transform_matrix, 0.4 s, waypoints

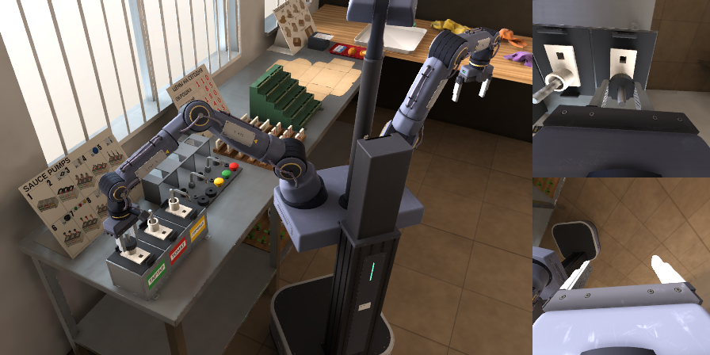R 181 -566 377, 0 0 -100, 0 -100 0, 110. L 1 750 172, 0 0 -100, -68 73 0, 44. Base. Camera -1102 655 1232, 75 -24 -62, -30 -95 0
right matrix: 1.000 0.000 -0.001 0.181 0.000 -1.000 0.000 -0.566 -0.001 0.000 -1.000 0.377; gripper: 0.110
left matrix: -0.733 -0.680 0.001 0.001 -0.680 0.733 -0.002 0.750 0.001 -0.002 -1.000 0.172; gripper: 0.044
base: 0.000 0.000 0.000

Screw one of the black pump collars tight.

right matrix: 1.000 0.000 -0.001 0.182 0.000 -1.000 0.001 -0.566 -0.001 -0.001 -1.000 0.377
left matrix: -0.988 0.153 -0.002 0.000 0.153 0.988 -0.003 0.750 0.001 -0.003 -1.000 0.172; gripper: 0.032
base: 0.000 0.000 0.001
